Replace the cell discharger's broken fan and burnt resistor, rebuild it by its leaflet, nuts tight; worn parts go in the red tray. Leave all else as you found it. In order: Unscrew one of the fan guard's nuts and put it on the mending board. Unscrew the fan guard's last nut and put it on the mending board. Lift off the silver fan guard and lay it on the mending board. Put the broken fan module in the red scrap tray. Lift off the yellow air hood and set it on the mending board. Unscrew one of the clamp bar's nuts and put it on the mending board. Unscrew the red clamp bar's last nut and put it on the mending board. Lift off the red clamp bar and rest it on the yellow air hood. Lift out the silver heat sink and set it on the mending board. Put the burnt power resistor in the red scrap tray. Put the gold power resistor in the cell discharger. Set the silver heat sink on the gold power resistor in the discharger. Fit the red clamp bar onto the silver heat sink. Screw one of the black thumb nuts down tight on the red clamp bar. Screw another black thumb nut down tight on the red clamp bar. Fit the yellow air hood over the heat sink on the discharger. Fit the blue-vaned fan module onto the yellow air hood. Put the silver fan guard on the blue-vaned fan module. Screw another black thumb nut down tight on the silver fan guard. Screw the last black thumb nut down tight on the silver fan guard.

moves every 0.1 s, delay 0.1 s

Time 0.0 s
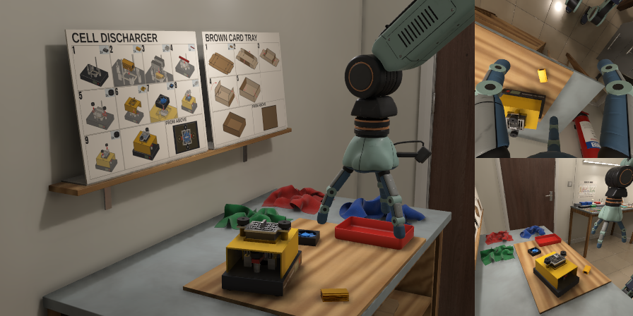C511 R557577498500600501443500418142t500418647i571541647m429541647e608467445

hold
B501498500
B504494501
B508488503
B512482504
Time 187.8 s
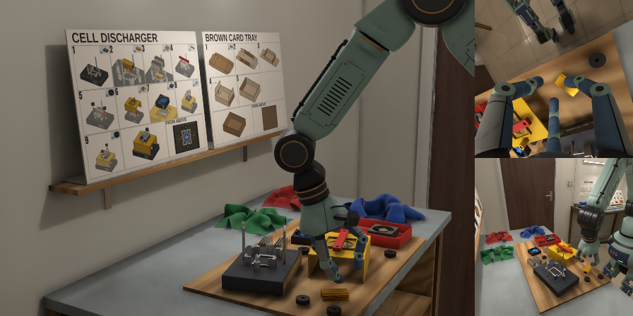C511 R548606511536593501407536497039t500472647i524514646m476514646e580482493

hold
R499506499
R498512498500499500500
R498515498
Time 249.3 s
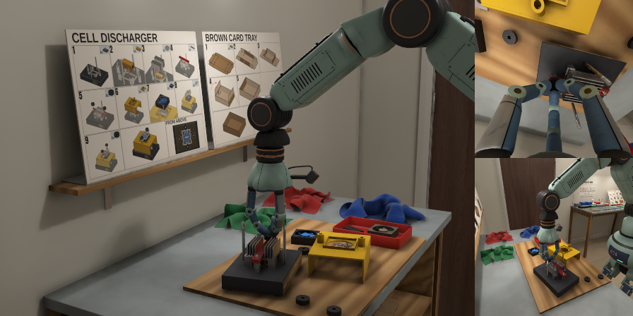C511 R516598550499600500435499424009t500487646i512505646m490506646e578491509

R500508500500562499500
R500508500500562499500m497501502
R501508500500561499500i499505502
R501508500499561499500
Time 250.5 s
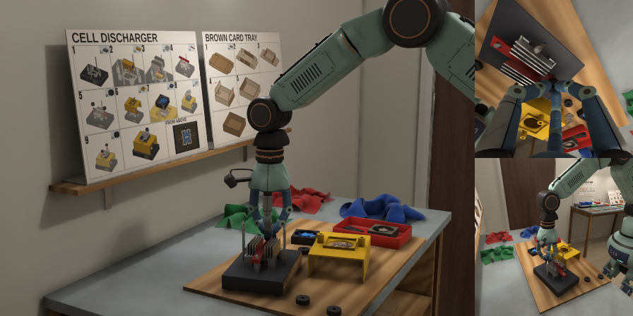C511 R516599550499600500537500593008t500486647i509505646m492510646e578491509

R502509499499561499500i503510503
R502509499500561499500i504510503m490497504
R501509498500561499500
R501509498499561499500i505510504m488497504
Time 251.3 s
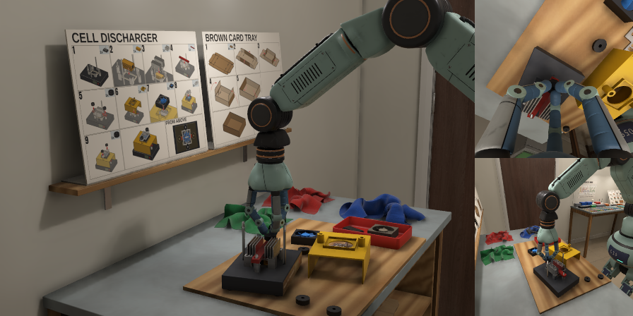C511 R516599550500600500595500468007t500487647i509506646m492507645e578491509

Ri507510505m486498505
R500508498m485498505
R500501498i508510505
R500491498m484498505
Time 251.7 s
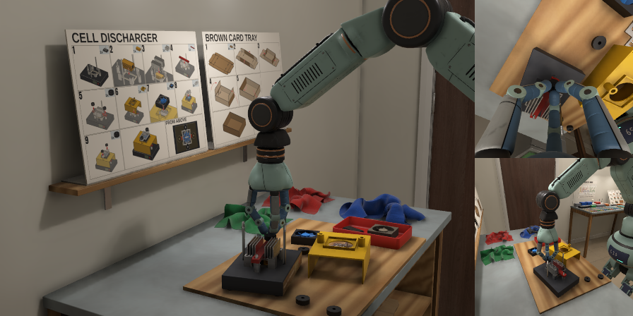C511 R516598550499600500594500465012t500487647i511510648m487504647e578491509

R500477497i505504502
R502466495500498500500t500495500i502497498m499505499
R506468489500488500500t500488500i506498497m500509497
R508477482500476500500i506499497
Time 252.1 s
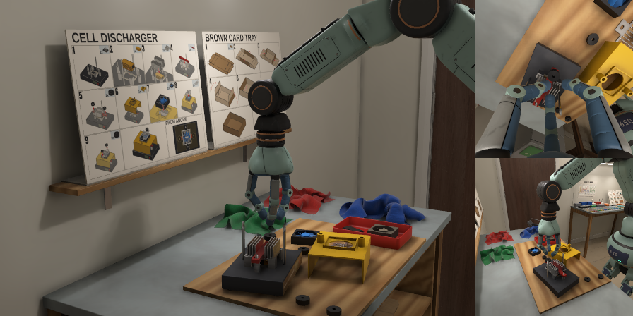C511 R517588548499600500595501468024t500484647i516513649m478506649e581487507

R511487474500464500500m499505498
R514495468500457499500
R516500465500453499500
R516504464499451500500
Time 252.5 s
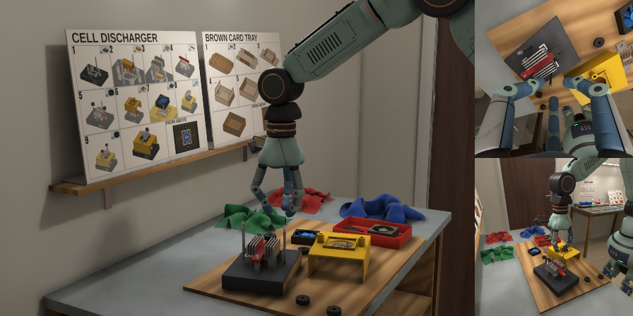C511 R523584534500600501595500532035t500475647i522513647m478513647e589477498

R516508465499451500500
R515512467499452500500
R514516468499453500500
R514519469499453500500
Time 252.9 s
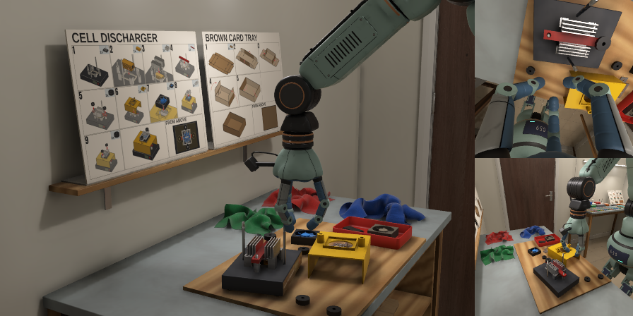C511 R529588520500600500550500587035t500475647i522513647m478513647e593473492

R514521469500452500500
R514522470500453500500
R514522470499453500500
R514522470499452500500
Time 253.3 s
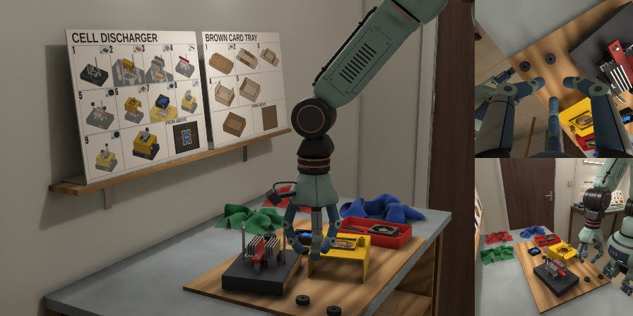C511 R534597508500600501490499599035t500475647i522513647m478513647e593472490

R514522470499452500500
R513522471499455500500
R510517477500464500500
R507511484500475500500
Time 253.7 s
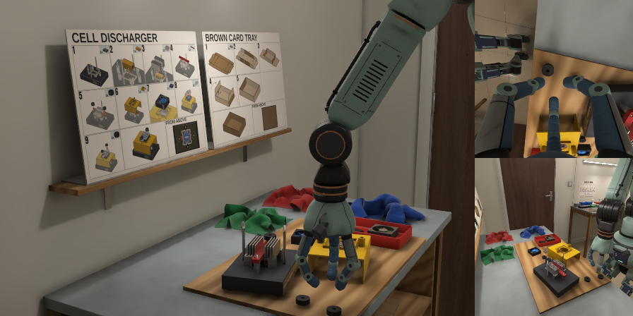C511 R540607494500600500425500567035t500475647i522513647m478513647e590473486

R504506492499487500500
R501502498
hold
hold
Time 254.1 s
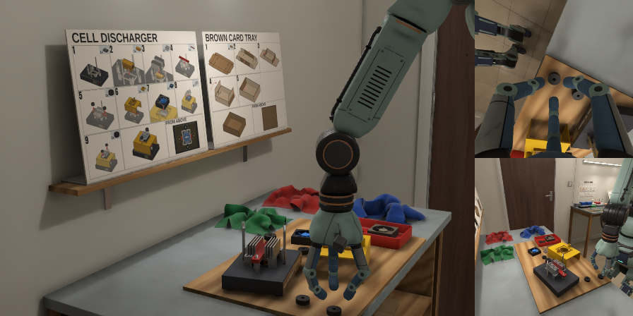C511 R541608492500600500418500557035t500475647i522513647m478513647e589473485

R500506500
R500511500
R499514500
R499514499
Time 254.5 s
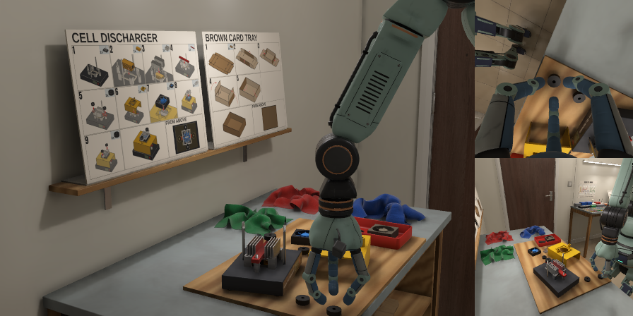C511 R541611492500600500418500558035t500475647i522513647m478513647e587475486

R500513499
R500510500t500505500i496497500m505497500
R500506501
R500503500t500505500i496498500m505497500
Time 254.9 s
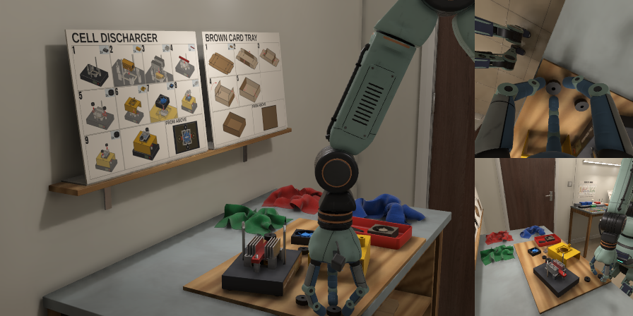C511 R541617492500600500418500558028t500478647i520511647m481511647e583478487

Rt500504500i495498500m504498500
R500501500t500503499i496498498m505498498
Rt500508496i490494495m511494494
Rt500512494i485491491m516491491
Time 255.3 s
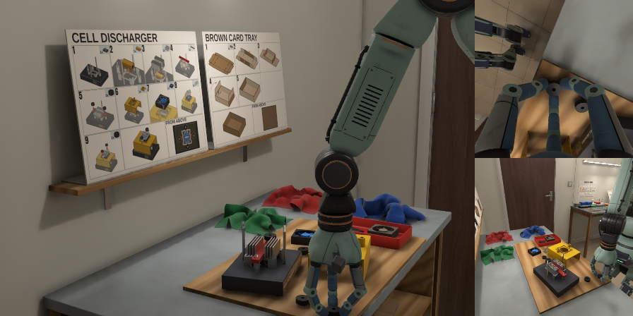C511 R541617492500600500418500558023t500481647i517510646m483510647e582478487

Rt500512494i485491492m516491491
Ri485492492m515491492
R500499500
R500494500t500511495
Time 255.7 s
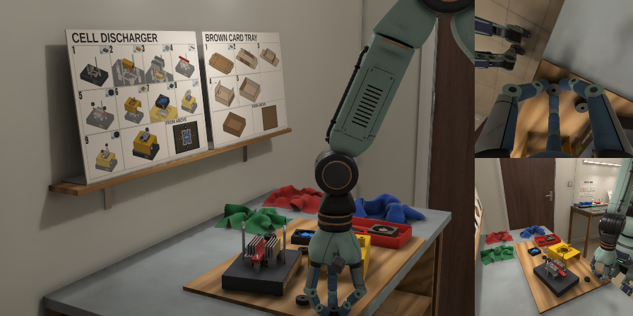C511 R541617492500600500418500558020t500482646i516509645m484509646e582478487

R500488500500499500500
R497483503500491500500
R493481507500481500500
R487484512500468500500
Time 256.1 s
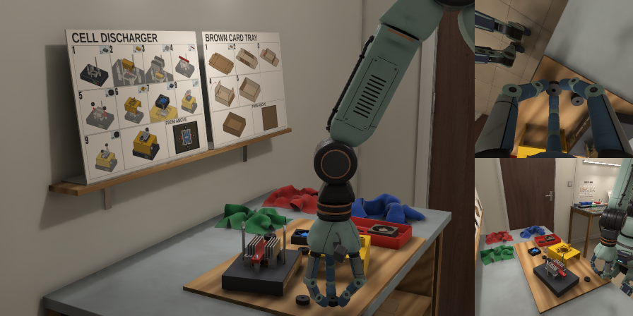C511 R540611493500600500413500550020t500482646i516509645m484509646e586476486

R483488516500458500500
R481490519500452500500
R481490519500451500500
R481490519500451500500
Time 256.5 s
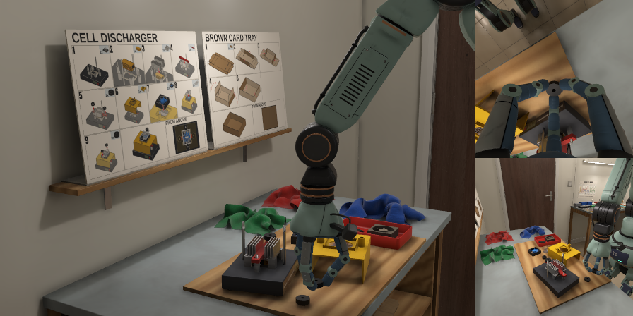C511 R533606500500600500401500489020t500482646i516509645m484509646e587475488

R481490517500452500500
R481490517500452500500
R481490519500451501500
R481490519500451501500
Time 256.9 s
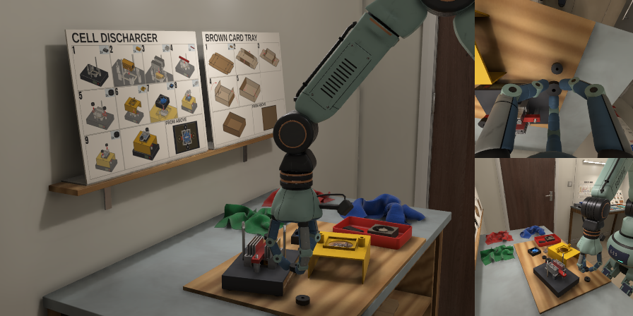C511 R525601508500600500432500427020t500482646i516509645m484509646e584478490

R481490518500450501500m515490492
R482490518500452500500
R481490518500452500500
R481490518500452501500
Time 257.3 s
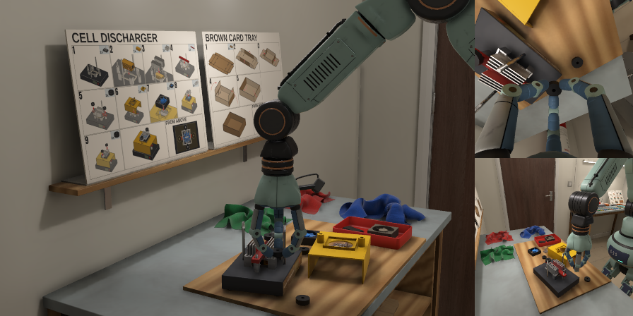C511 R517597516500600500499500400020t500482646i516509645m484509646e582480493

R482490518500453501500
R484492515500458500500
R487496512500467500500
R493498507500482501500
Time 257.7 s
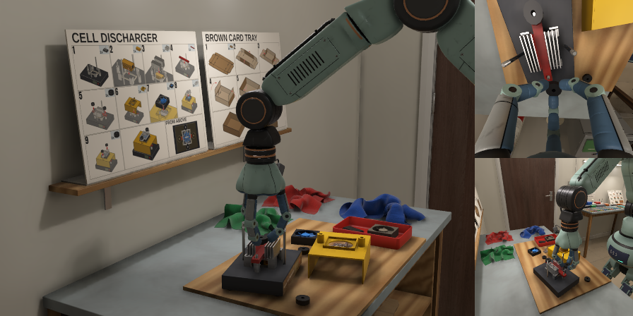C511 R509593524501600500564499423020t500482646i516509645m484509646e578485497

R498499503500493501500
hold
R500500500
hold
R499502499
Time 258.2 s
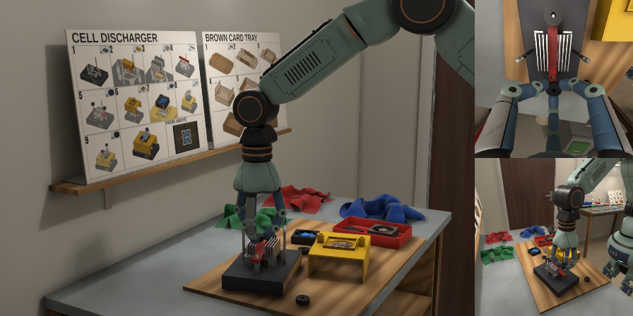C511 R508593525500600500568500427020t500482646i516509645m484509646e578485497

R499504499
R498505499
R498505498
R499506498
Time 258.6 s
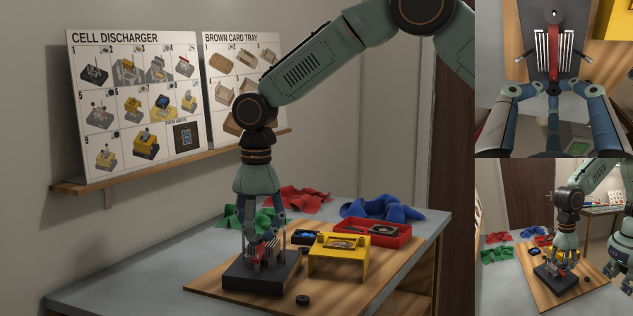C511 R507594524500600500568500427020t500482646i516509645m484509646e576486497

R499506499
R500505500
R500505500
R500505500
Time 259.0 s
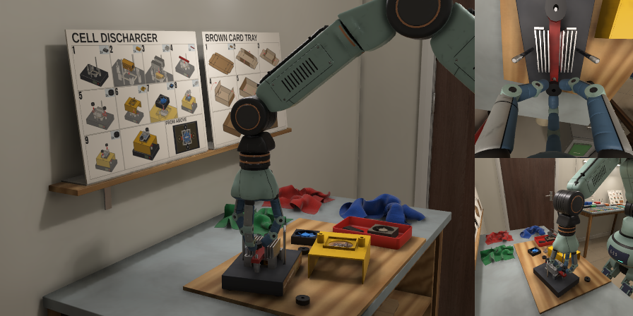C511 R507597524500600500568500427020t500482646i516509645m484509646e576487497

R500505500
R500505500
R500505500i486493493m516491491
R500505500
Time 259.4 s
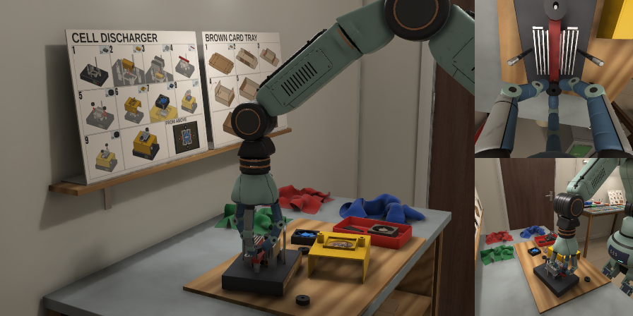C511 R507599524500600500568500427020t500482646i516509645m484509646e575488498

R500505500
R500504500
R500500500
hold
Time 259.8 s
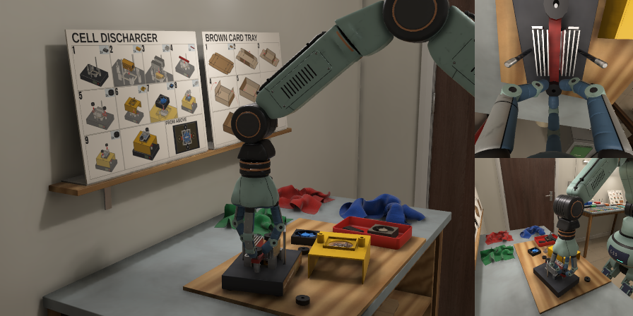C511 R507600524500600500568500427020t500482645i516509645m484509646e575488498

hold
hold
hold
hold
R500502499
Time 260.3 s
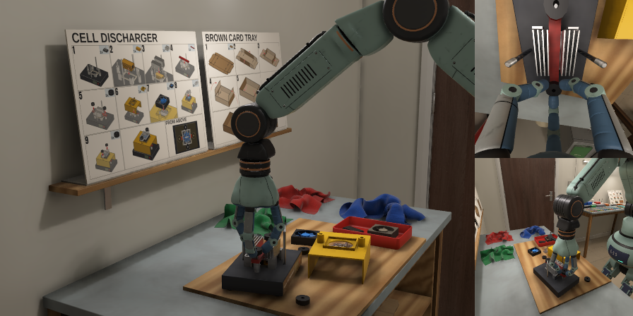C511 R507600524500600500568500427020t500482645i516509645m484509646e575489498

R500504499
R500505500
R500500500
Ri487492494
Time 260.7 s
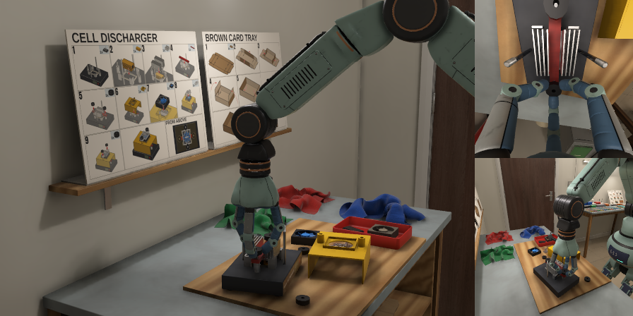C511 R507600524500600500568500427020t500482645i515509645m484509646e575488498

hold
hold
hold
hold
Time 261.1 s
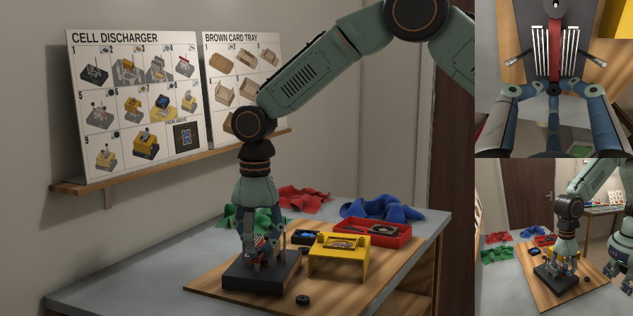C511 R507600524500600500568500427020t500482645i516509646m484509646e575488498

hold
R500499500
R500498500
hold
hold
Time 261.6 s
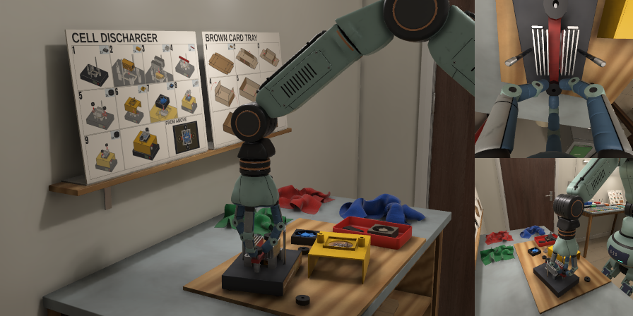C511 R507599524500600500568500427020t500482645i516509646m484509646e575488498

R500501501
R501503501
R501505500
R500505500
R500500500
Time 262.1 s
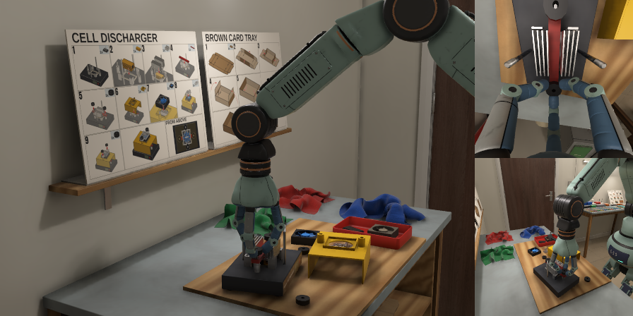C511 R507600524500600500568500427020t500482645i516509646m484509646e574489498

hold
hold
hold
hold
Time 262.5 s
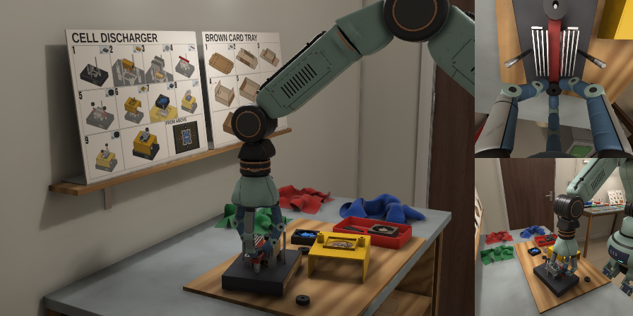C511 R507600524500600500568500427020t500482646i516509646m484509646e575488498

hold
R500500500
R500499500
R500498500
hold
R499499499
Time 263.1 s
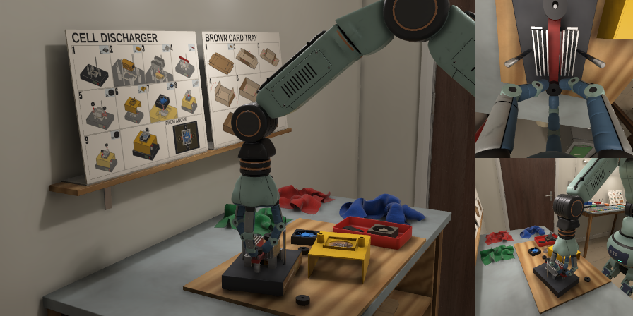C511 R507599524500600500568500427020t500482646i516509646m484509646e575488498

R499501499t499511495i486493492m515490491
R500504500
R501505500
R500504500
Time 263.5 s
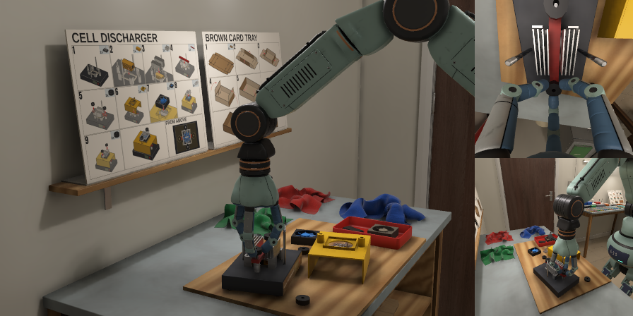C511 R507600524500600500568500427020t500482646i516509645m484509646e575488498

R500500500
Rt499511495i487494494
hold
hold
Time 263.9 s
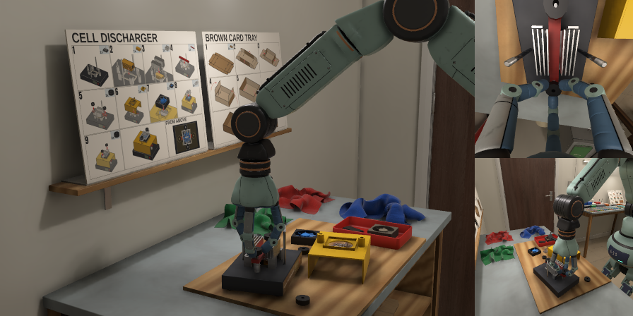C511 R507600524500600500568500427020t500482646i515509645m483508646e575488498

hold
hold
R500500500t499511495i488492494m517491491
R500498500
hold
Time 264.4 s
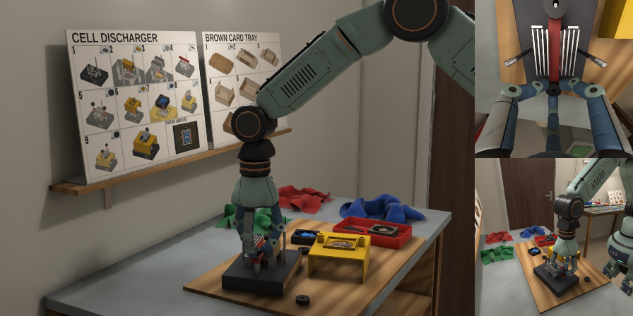C511 R507600524500600500568500427020t500482646i515509645m483508646e575488498

R500498501
R501500501
R501502500
R500504500
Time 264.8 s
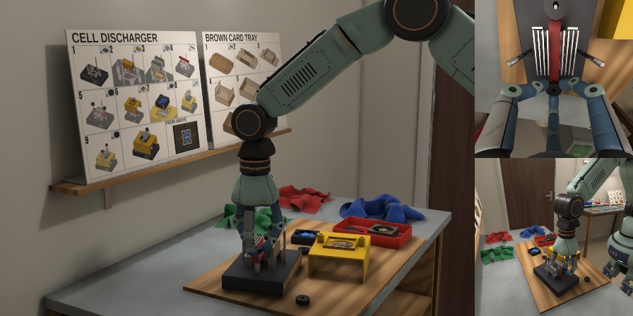C511 R507599524500600500568500427020t500482646i516509646m484509646e575488498

R500505500
R500505500
R500500500
hold
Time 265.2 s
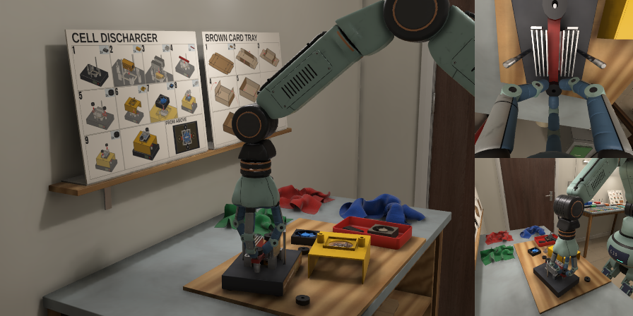C511 R507600524500600500568500427020t500483645i516509645m484509646e575488498

hold
hold
hold
hold
R500495500
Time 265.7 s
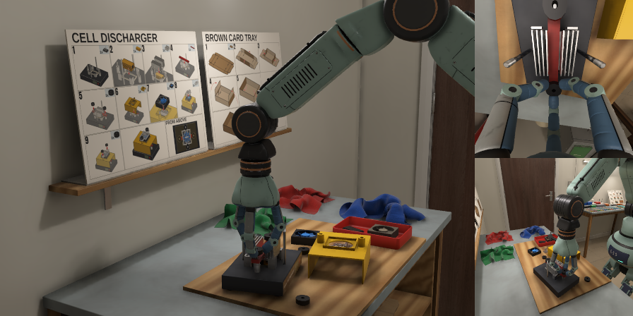C511 R507600524500600500568500427020t500482645i516509646m484509646e575488498

R500489500t499511495i486494493
R500486500
R500487500
R500493500
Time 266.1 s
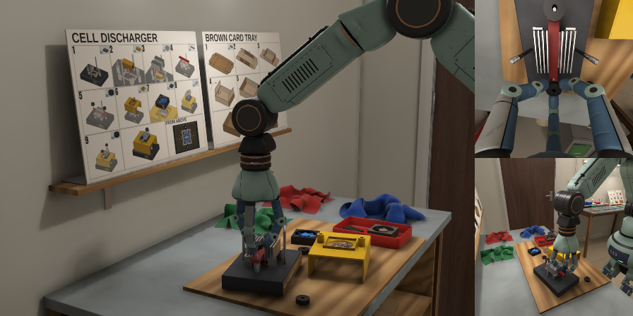C511 R507595524500600500568500427020t500482645i516509646m484509646e577486497

R500498500
hold
hold
R500501501
R500503501
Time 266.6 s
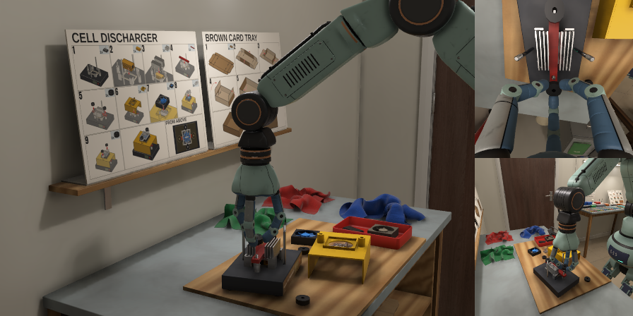C511 R507594524500600500568500427020t500482645i516509646m484509646e577486497

R500505502
R500505502
R500505501
R500505500
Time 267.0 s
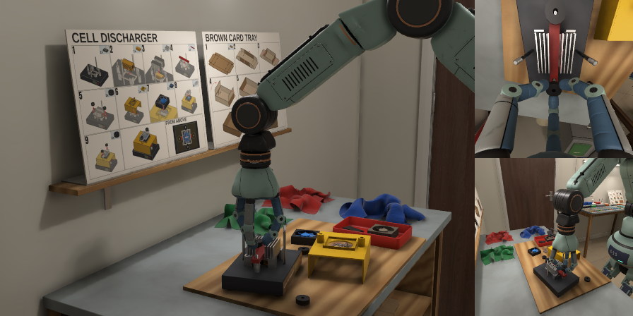C511 R507596524500600500568500427020t500482645i516509646m484509646e576487498

R501505500
R500505500
R500505500
R500505500
